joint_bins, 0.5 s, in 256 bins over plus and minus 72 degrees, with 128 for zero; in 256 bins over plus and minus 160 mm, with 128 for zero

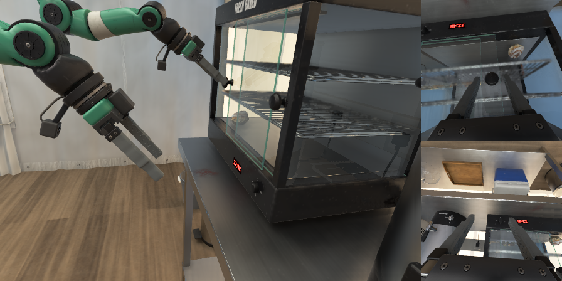R joints 3 -19 105 0 -46 0, 322 -216 1042, 64 -3 -77, 5 100 0, 80. L joints -20 16 86 -19 -53 24, 524 81 1159, 79 0 -62, 0 100 0, 54. Torso joints 580. Camera 304 -628 1237, 26 90 -35, 97 -25 7

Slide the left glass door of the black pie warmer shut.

128 128 128 128 128 128 255 129 130 125 129 129 127 71 128
